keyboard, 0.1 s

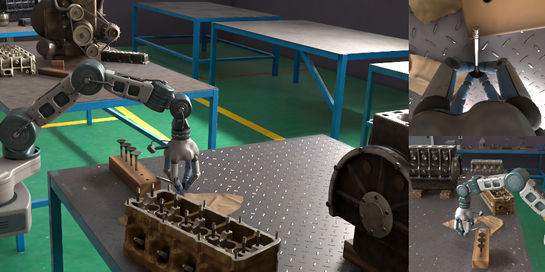R -45 722 1787, 5 100 1, 43 -3 90, 12, tips 0 -17 156, 16 0 157, 0 14 157, -15 0 157. Camera 1501, 1 30 95, 100 -4 0

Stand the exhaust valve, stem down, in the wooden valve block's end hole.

> a4 r11 s2 e1 x12
